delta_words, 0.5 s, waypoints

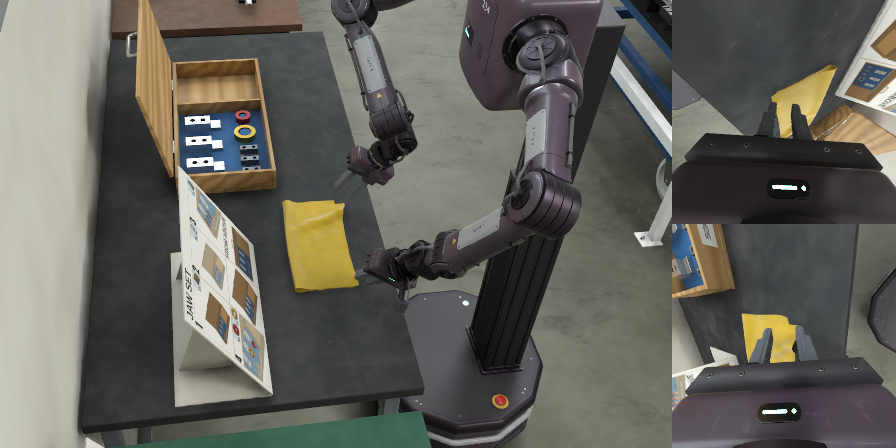R 84 1290 1463, -56 83 8, 83 55 13, 33. L 123 1291 1167, -52 74 43, -82 -57 -2, 20. Base. Camera 1348, 3 70 72, 100 -5 0

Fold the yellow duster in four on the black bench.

R left 40 up 36 away 73 tipnear 1 ccw 1 tipright 13 open 23 L left 30 up 30 away 10 tipnear 17 cw 27 tipright 4 open 26 B500500500
